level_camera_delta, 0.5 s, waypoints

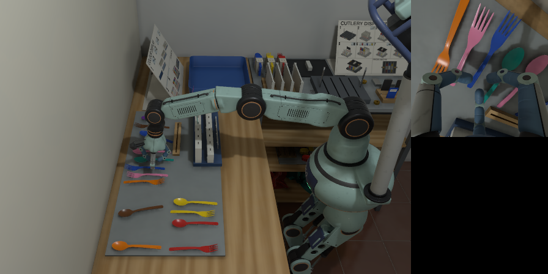R -190 1084 1107, -9 99 -4, 1 4 100, 28, tips 0 -22 132, 19 11 132, -19 11 133. Base. Camera 1973, 1 65 76, 100 -2 0

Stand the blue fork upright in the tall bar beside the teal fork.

R500526501500501500499t500500500i500500500m500500500 B500500500
